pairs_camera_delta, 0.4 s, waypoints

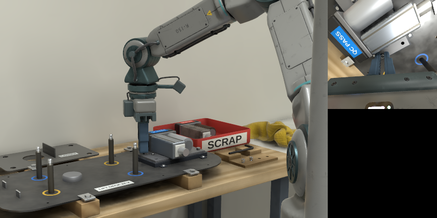R -49 90 1268, 0 98 19, 17 19 -97, 8. Camera 1192, 0 -98 -19

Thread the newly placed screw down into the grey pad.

position x=+0 y=+0 z=+0 rotation rx=-0.7 ry=-54.4 rz=-10.6 grip=+15
